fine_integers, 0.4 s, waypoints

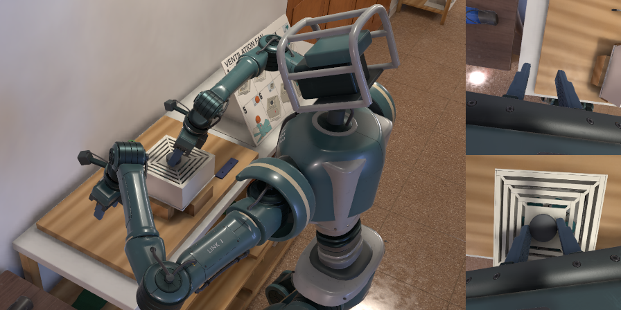R 434 72 162, 39 15 -91, 38 -92 1, 40. L 389 374 224, 37 1 -93, 6 -100 1, 40. Base. Camera -382 1054 1220, 42 -65 -63, -81 -58 6
43408,7179,16178,-29373,-5907,-6524,4030,38896,37367,22396,30805,962,5982,4010,0,0,0

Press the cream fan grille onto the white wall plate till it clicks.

43381,7170,16005,-29404,-5799,-6589,5830,38799,37311,22339,30805,961,5990,4010,-32,-17,-4
